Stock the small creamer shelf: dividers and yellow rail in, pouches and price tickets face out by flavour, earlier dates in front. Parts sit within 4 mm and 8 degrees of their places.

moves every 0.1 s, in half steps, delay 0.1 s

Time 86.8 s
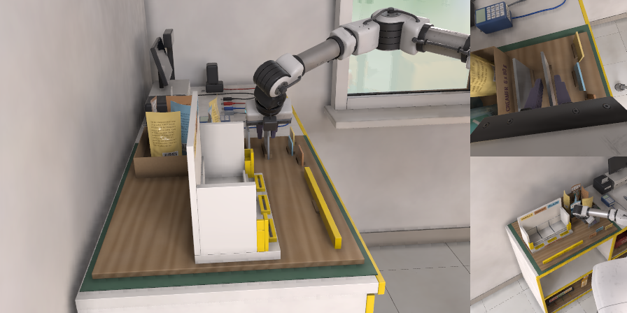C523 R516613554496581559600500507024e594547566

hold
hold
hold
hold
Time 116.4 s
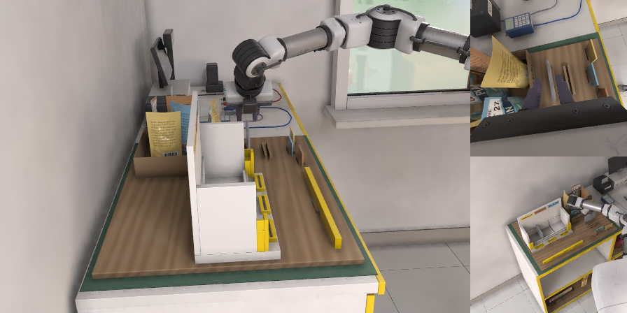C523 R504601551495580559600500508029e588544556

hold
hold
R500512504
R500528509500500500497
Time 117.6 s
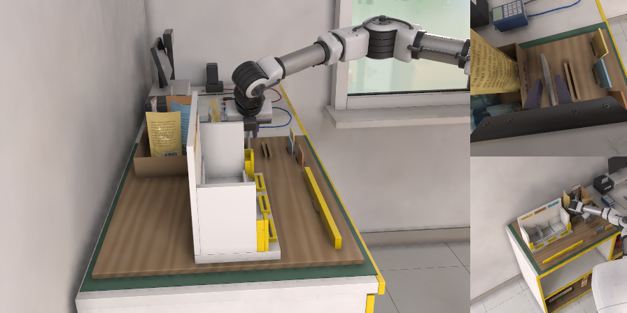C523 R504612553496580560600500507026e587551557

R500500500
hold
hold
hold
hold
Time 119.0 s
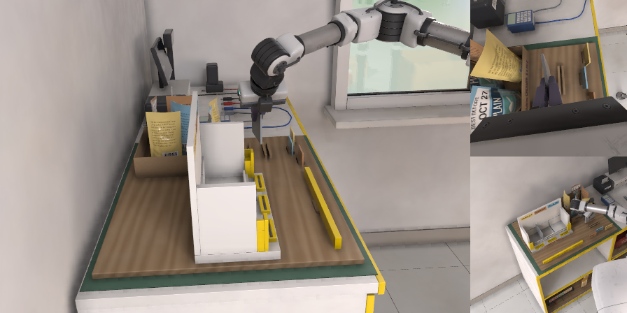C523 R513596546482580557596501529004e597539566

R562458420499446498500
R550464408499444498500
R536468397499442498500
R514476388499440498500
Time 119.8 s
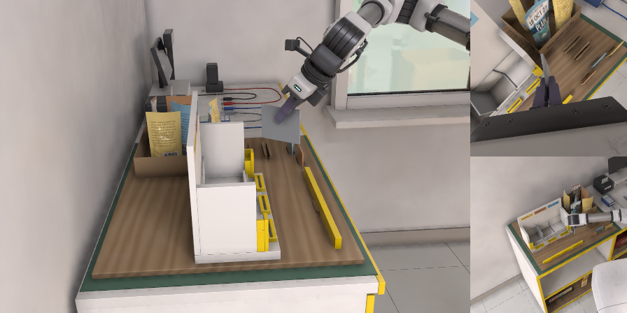C523 R519586505446580526543499590004e600532565

R420514409498444501500
R413518421498448501500
R411520431500452500500
R424518449500462500500
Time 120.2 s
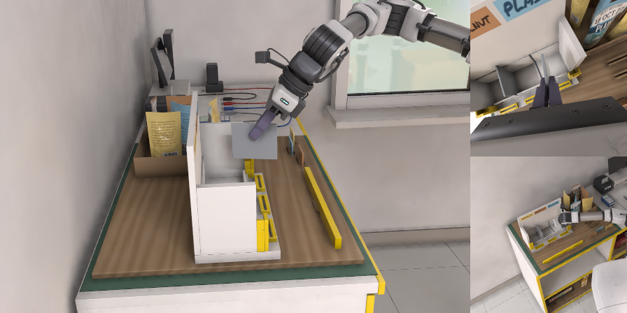C523 R504589489441580506510500599004e593538560

R441514468498472501500
R467508487
R488504497
hold
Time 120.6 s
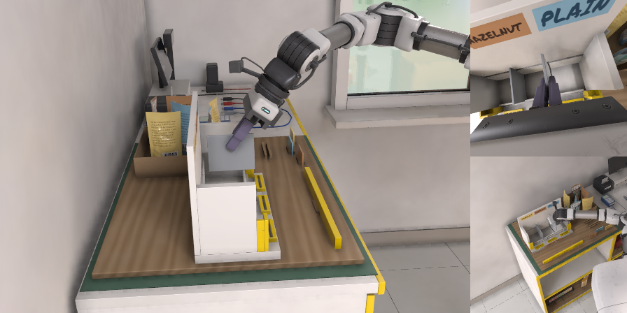C523 R494591483440580496494500600004e587543555

hold
R487502500502500499500
R475504498
R476510496
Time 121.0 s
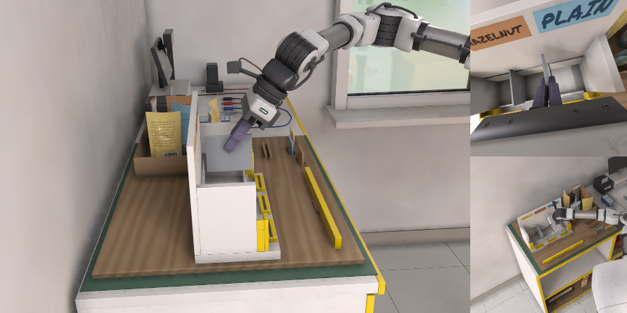C523 R493592483441580497494500600004e587543554

R486518498
R495524498
R497530499500498500500
R497538499
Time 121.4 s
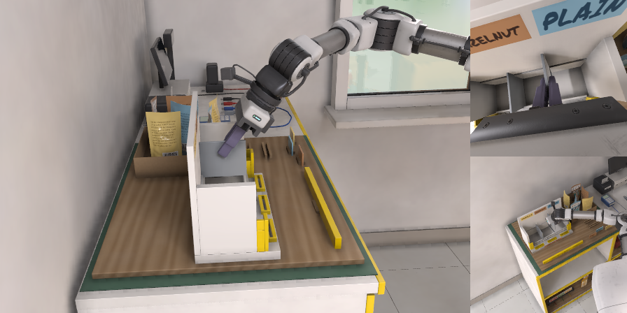C523 R490596482441580497494499600004e585546552

R497540499
R497540499
R499540498
R499536498
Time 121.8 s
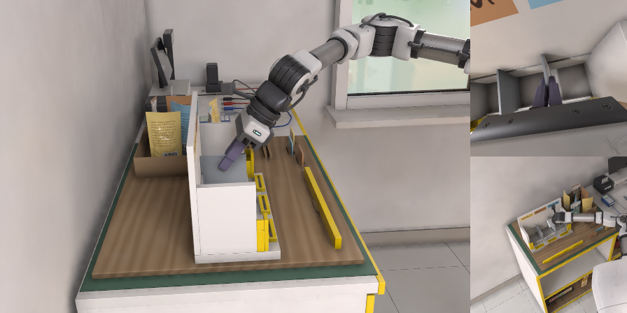C523 R490603482441580497494499600004e585549553

R498526496
R498514496
hold
hold
R500502500500500500500
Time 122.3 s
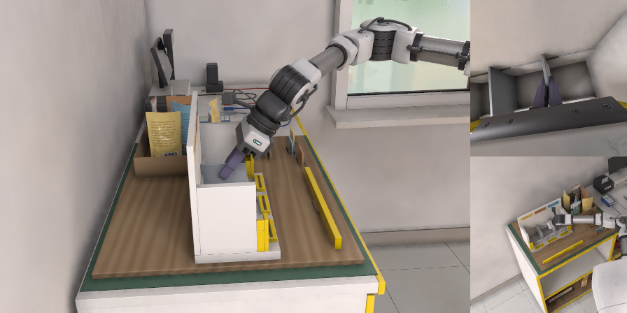C523 R490607482440580497494499600004e584552553

hold
hold
hold
R500500500
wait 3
R500500500500500500522
R499502498
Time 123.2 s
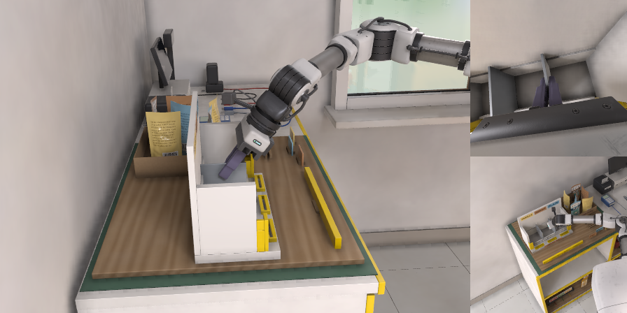C523 R490607482440580497494499600004e584552553

R498504496
hold
hold
hold
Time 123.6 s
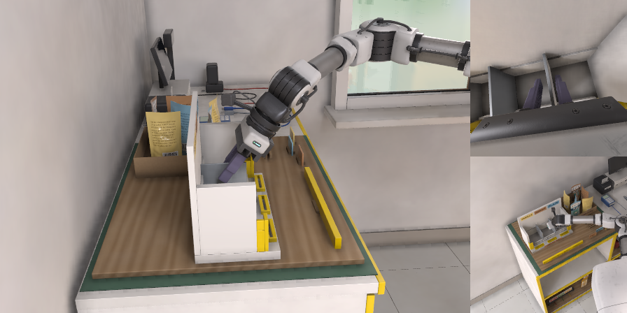C523 R490608482440580497494499600026e584552552

hold
hold
hold
R514482502
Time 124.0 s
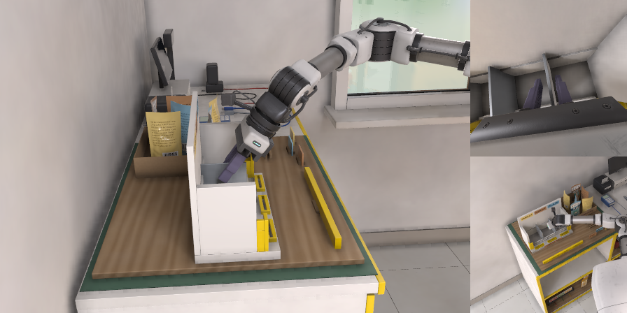C523 R490607482440580497494499600026e584552552

R528464503500498500500
R537450503
R540448501499494498500
R544456495499476498500
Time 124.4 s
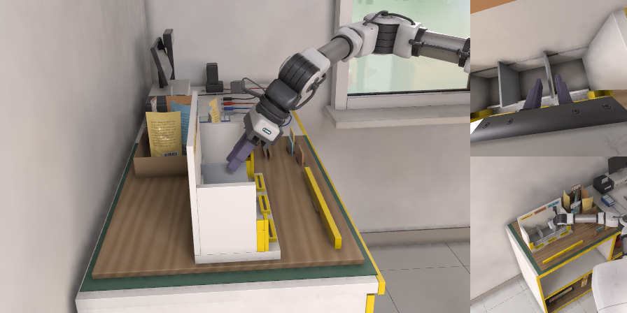C523 R496600483440580496493499600026e587548555

R548466493499458498504
R553480491499446498500
R556492487501442497506
R557502485501442497500
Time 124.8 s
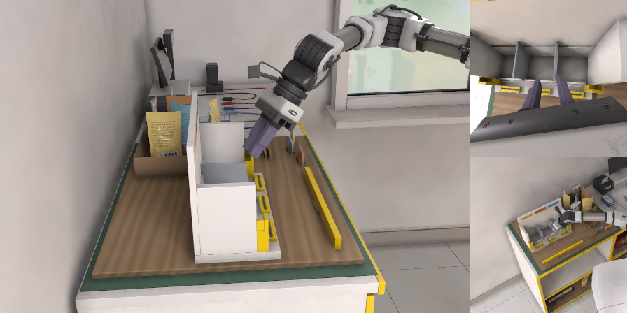C523 R506594481445581478463500593032e594546564

R557508485501442497503
R556510487499442498500
R554514488499440498500
R554516488501440497500
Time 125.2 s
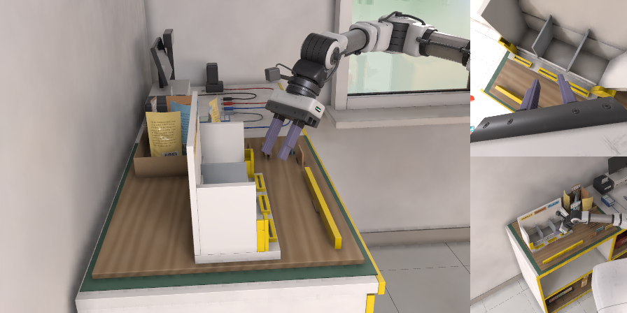C523 R519595478461581457425499566035e601554573

R554518488501440497504
R554520488501442497500
R555522490502442499500
R557526489502442499500
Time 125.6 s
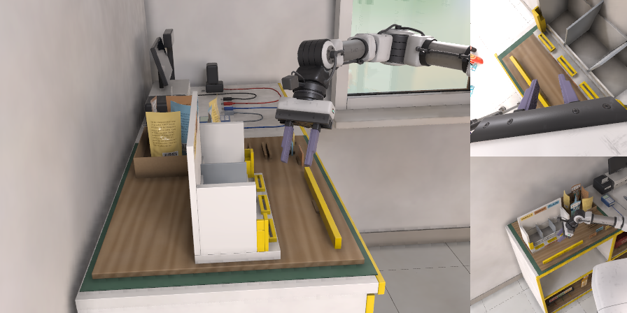C523 R529599476480582446406500534039e602560574

R556530492502444499500
R545530492502454499500
R531526495502466499500
R516516497500482500500
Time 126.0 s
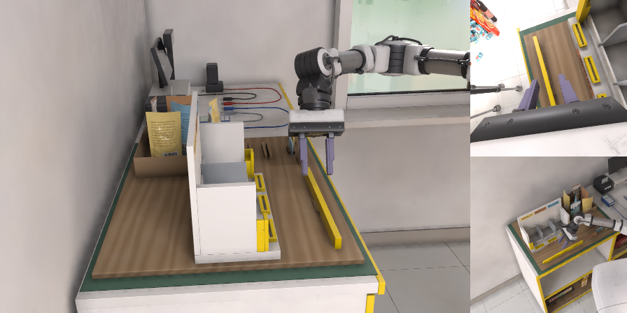C523 R540605474502583444400500496039e601568573

R506504499500494500500
hold
hold
R500522500
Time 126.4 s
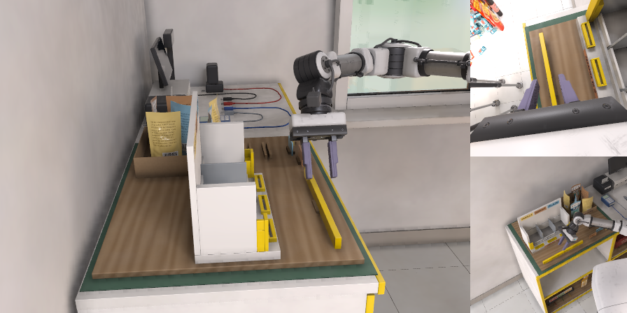C523 R541606474503583444400500494039e601569573

R503542501500500500497
R503552503
R503550503
R501544502
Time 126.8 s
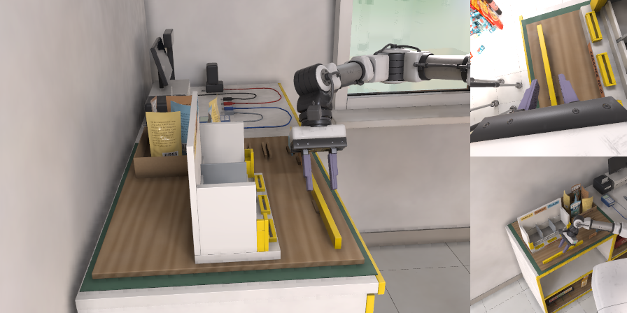C523 R542615475503583444400500494039e602574573

R500536500500500500491
R498520501
hold
R500500500
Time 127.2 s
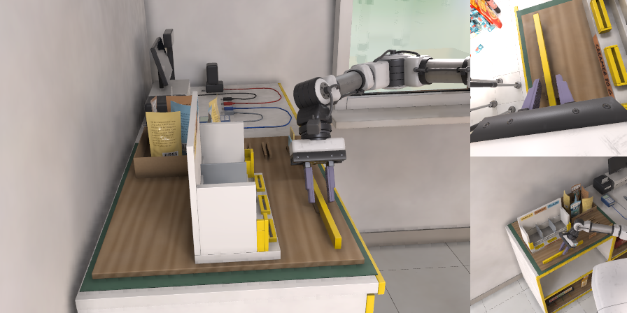C523 R541620475503583444400500494030e602576573

R500500500500500500470
hold
hold
hold
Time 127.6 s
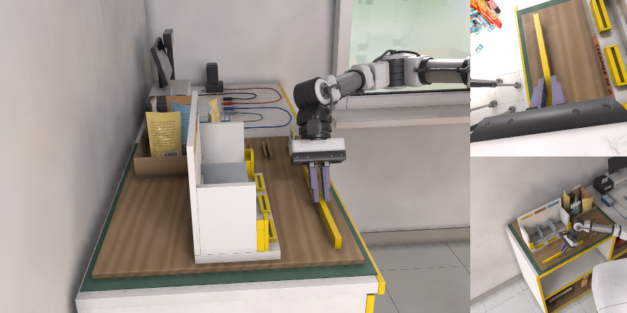C523 R541620475503583444400500494011e602576573

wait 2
R500484500
R497466499
R488452497
R472446493
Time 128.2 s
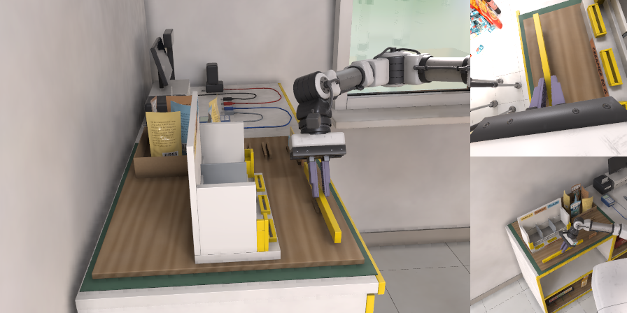C523 R541614475503583444400500494011e601573573

R451442490
R433442485
R426446484
R427452485
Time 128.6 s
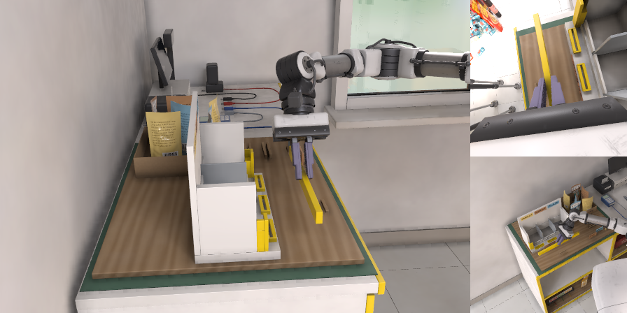C523 R530604472504583444400500493011e595568568

R439462488
R456474492
R476486496
hold
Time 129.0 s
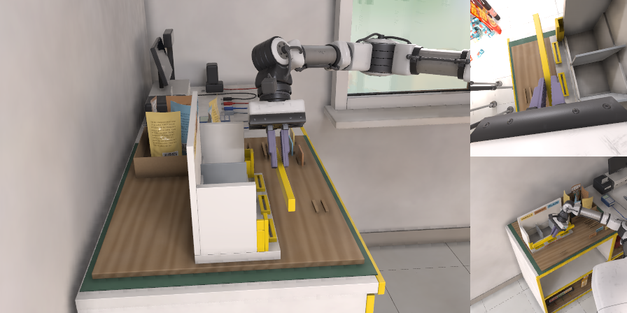C523 R519597470504583444400500493011e588563559

R500498500500502500500
hold
R500500500
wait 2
R477500498
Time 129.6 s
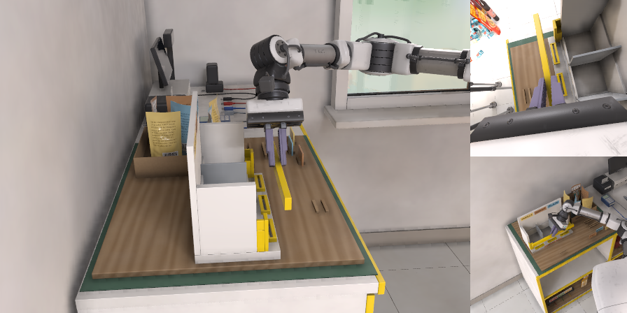C523 R518596470503583444400500494011e587563558

R454500497
R446504497
R453506498
R466512498501500502500
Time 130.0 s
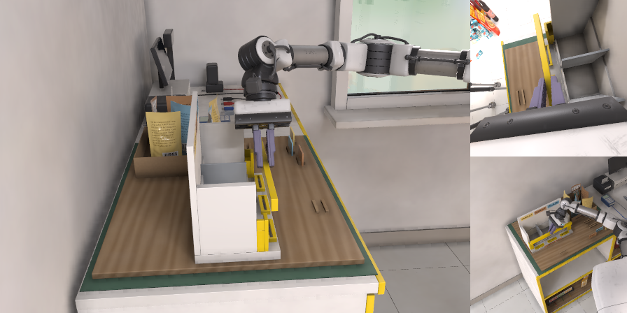C523 R511597469504583444400500494011e583562552

R480518500
R491524500
R497524499
R500524500
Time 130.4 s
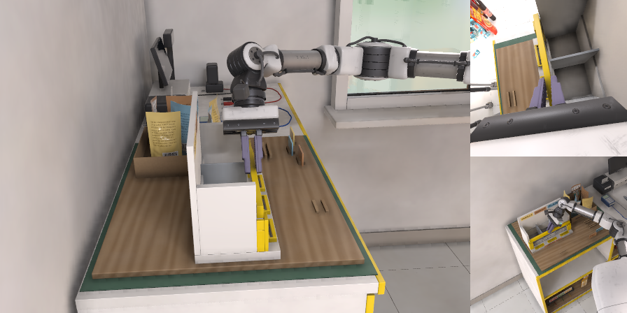C523 R506600469503583444400500494011e581564549

R501522502
R501514502
hold
hold
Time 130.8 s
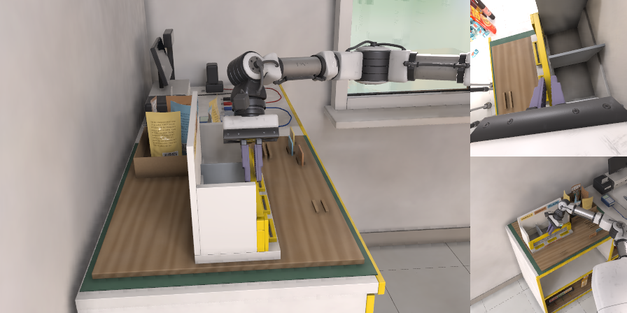C523 R506604469503583444400500494011e581566549

R500500500502500499515
hold
hold
R500500500500500500500
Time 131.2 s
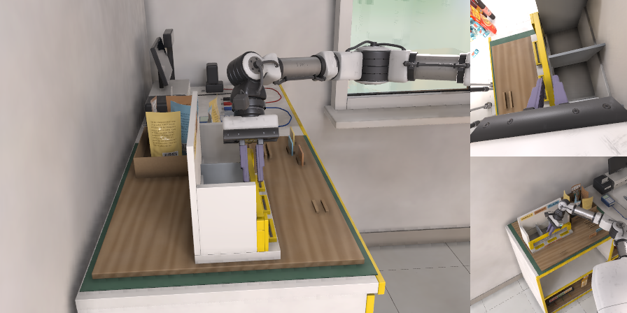C523 R506605469503583444400500494026e581566549

hold
hold
R500476504
R500452509
R505438511502500504500
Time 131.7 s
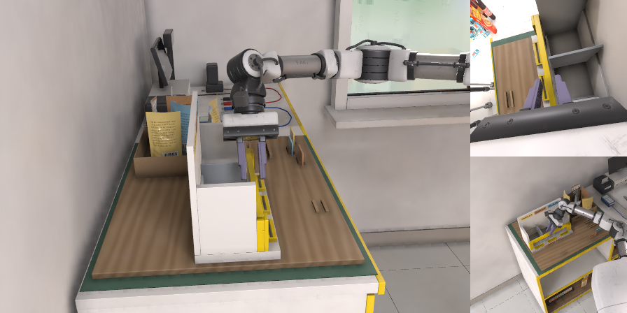C523 R506601469503583444400500494026e581565549

R514442511505502506503
R540454519513504518500
R565466527518506529505
R585472536523508540500
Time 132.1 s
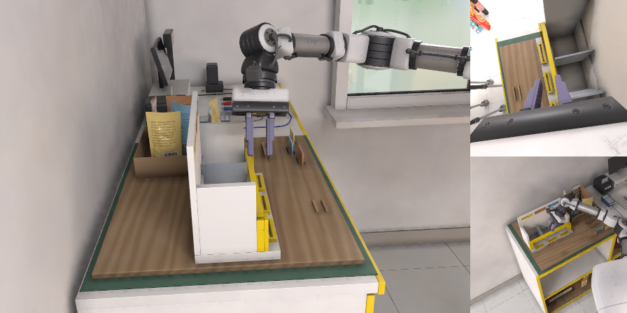C523 R512591473494586450401491496026e585558554

R591472539526508543508
R590472542527508545500e587442574
R583468545524508542500
R566470542518506534500
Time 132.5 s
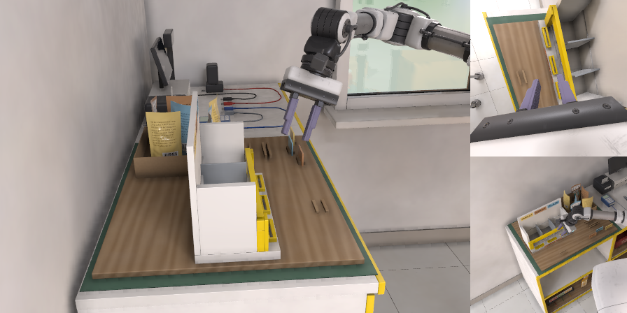C523 R530585481463587467408461498034e602546572

R546476534513502523500
R525486517507500510500
hold
R500500500
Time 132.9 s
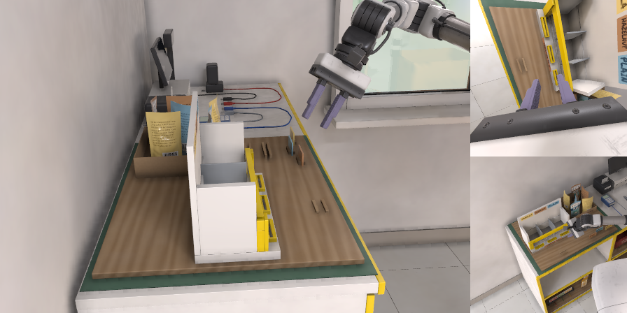C523 R538580487451583474415448496034e614540580

hold
hold
B506498500
B516493500
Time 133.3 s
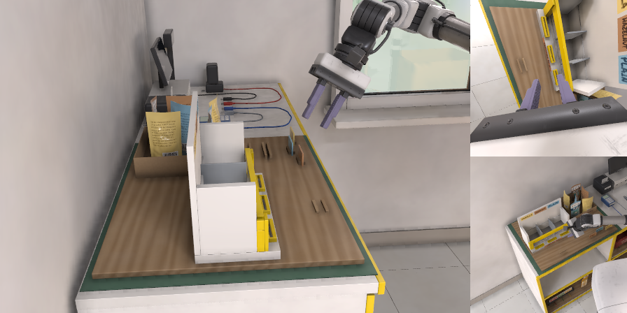C523 R538580487451583474414448496034e614540580

B527488500
B538483500
B547479500
B554476500
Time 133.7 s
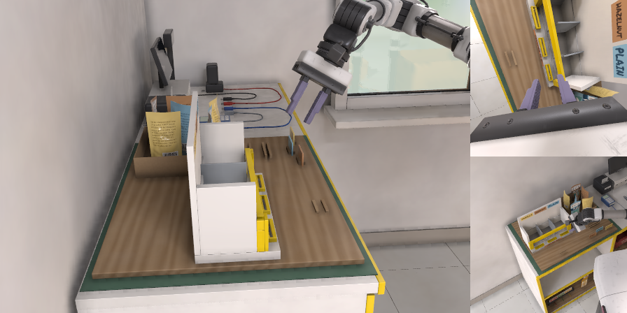C523 R529580496451583474414448496034e606540587

B559474500
B562473501
B562473501
B560473500
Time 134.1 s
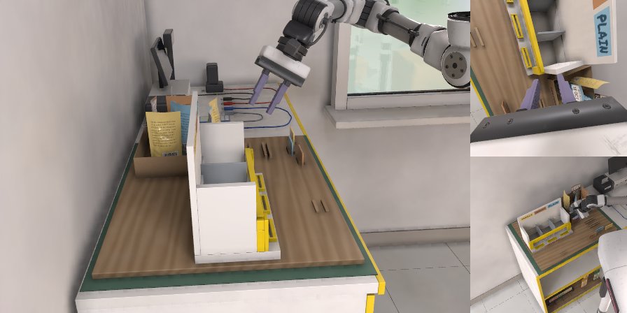C523 R508580515451583474414448496034e587540605

B556475500
B549478500
B541482500
B532486500
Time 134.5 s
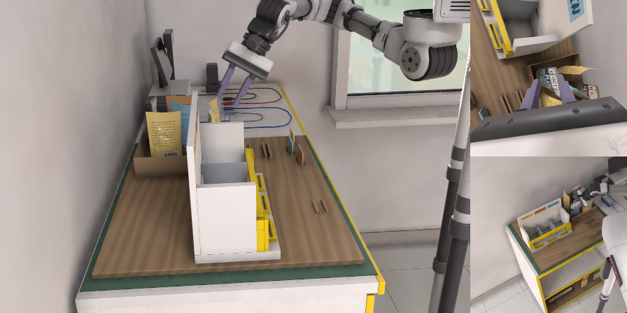C523 R489581533451583474414449496034e565540626

B522490500
B510495500
hold
hold
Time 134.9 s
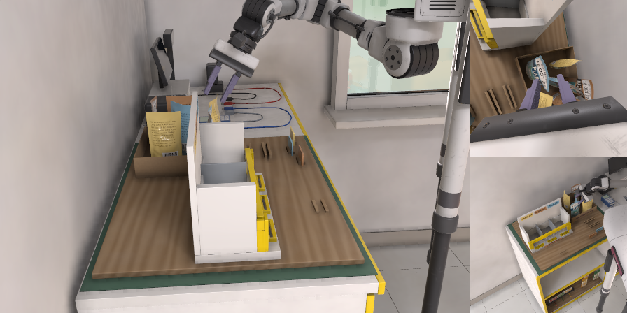C523 R484581538451583474414449496034e560540630

hold
hold
hold
hold
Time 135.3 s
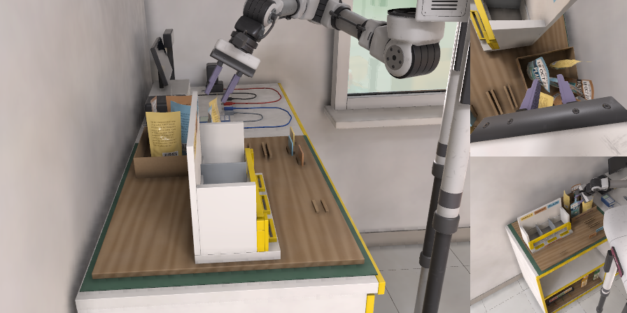C523 R485581537451583474414449496034e560540630

R499504498502500490500
R497508497503500479500
R493510494504500470500
R493510494506500464500
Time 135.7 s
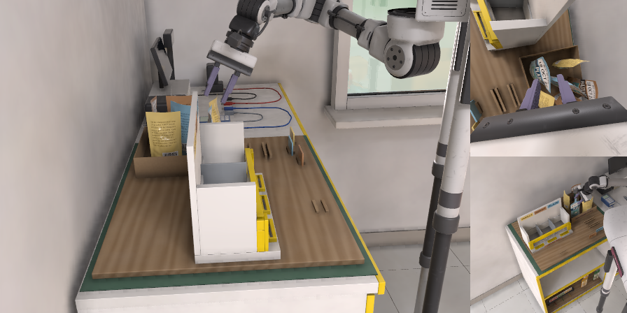C523 R484582537459588475410457495034e558539628

R493512494506500462500
R493512494506502462500
R493510494506502464500
R494512496506500466500
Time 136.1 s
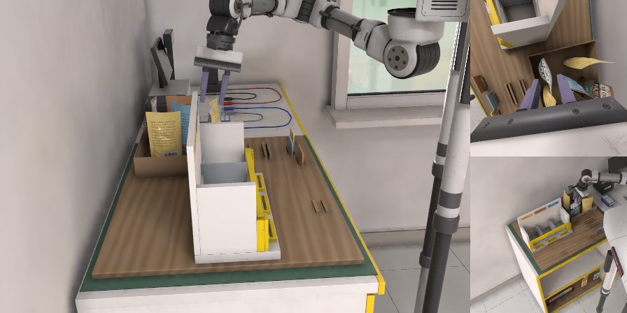C523 R482584536488597480401486494034e546538618

R496526495503500474500
R498542496503500483497
R500556500
R501562502
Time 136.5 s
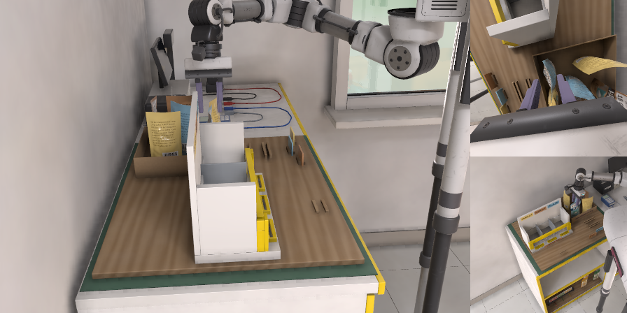C523 R482590535501598483400500494034e541540614

R502556499
R500542500
R500524500
hold
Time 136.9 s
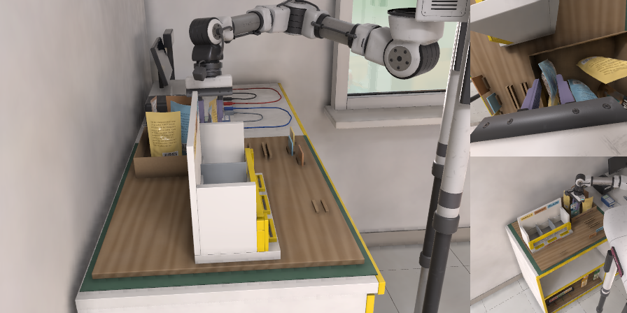C523 R482601535501599483400500494031e540545614

hold
R500498500500500500497
R500500500
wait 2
R500500500500500500497
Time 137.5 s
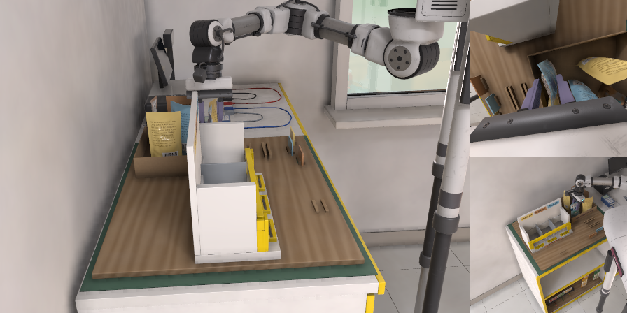C523 R482601535501598483400500494029e540545614

hold
R500500500500500500497
hold
R500500500500500500497
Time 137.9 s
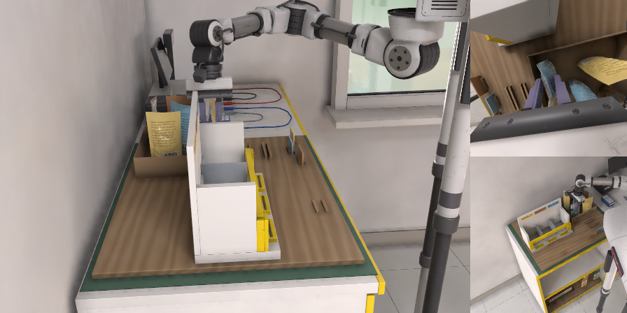C523 R482601535501598483400500494024e540545614

hold
R500500500500500500497
hold
R500500500500500500497
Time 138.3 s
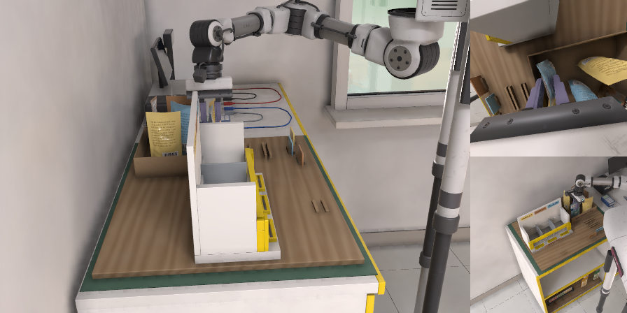C523 R482601535501598483400500494019e540545614

hold
R500500500500500500497
hold
R500500500500500500497
hold
hold
R500500500500500500497
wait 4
R500498500500500500497
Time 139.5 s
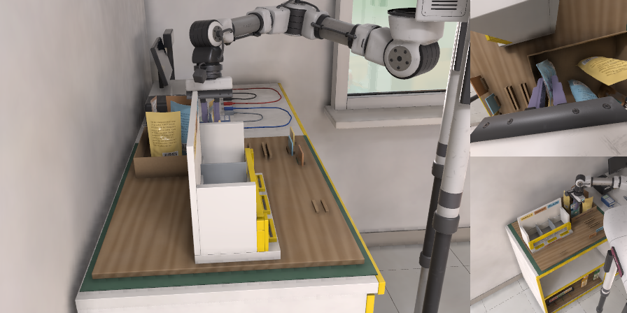C523 R482601535501598483400500494014e540546614

hold
hold
hold
hold
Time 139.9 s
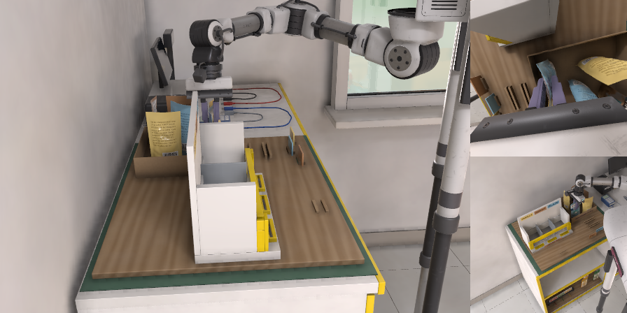C523 R482601535501598483400500494013e540545614

hold
hold
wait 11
R500478500
R500452500
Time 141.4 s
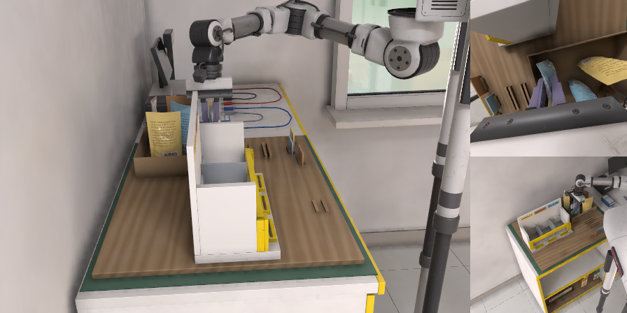C523 R482601535501598483400500494013e540545614

R500424500
R500406500
R500396500
R501398497
